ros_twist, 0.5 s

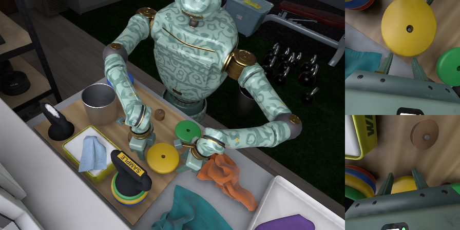R 602 93 59, -4 15 -99, -96 -26 0, 50. L 562 236 59, 8 -30 -95, -96 -26 0, 50. Base. Camera 941 296 782, -59 -22 -77, -51 85 15

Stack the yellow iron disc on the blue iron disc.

right_twist: {linear: {x: -0.007, y: 0.025, z: -0.010}, angular: {x: 0.00, y: 0.00, z: 0.00}}
right_gripper: {position: 0.050}
left_twist: {linear: {x: 0.008, y: -0.026, z: -0.012}, angular: {x: 0.00, y: 0.00, z: 0.01}}
left_gripper: {position: 0.050}
cmd_vel: {linear: {x: 0.000, y: 0.000}, angular: {z: 0.000}}
